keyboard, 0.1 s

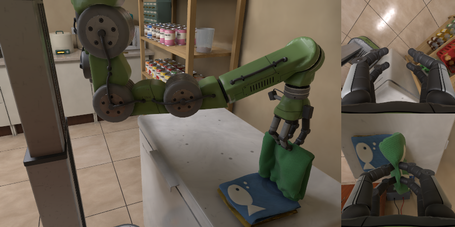R 341 365 599, 7 100 3, 92 -8 39, 1, tips 18 -10 144, 18 7 143, -18 9 144, -18 -9 144. L -390 425 1339, -3 100 9, 40 -7 91, 40, tips 18 28 147, 18 -28 147, -18 -28 147, -18 28 147. Base. Camera 560, 0 42 91, 100 -1 0

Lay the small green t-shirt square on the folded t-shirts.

R> a6 f1 s2 l1 x1
